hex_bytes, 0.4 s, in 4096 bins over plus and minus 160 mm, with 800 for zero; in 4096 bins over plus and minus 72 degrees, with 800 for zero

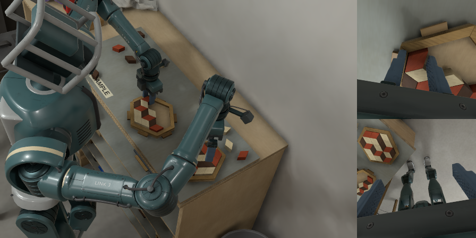R 179 1131 853, 0 100 0, -3 0 -100, 110. L 8 1482 1305, 0 100 1, 57 1 -82, 34. Base. Camera 1527, 6 77 63, 100 -8 0

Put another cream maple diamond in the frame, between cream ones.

8008008008008008000008037FC753800800800B18800800800
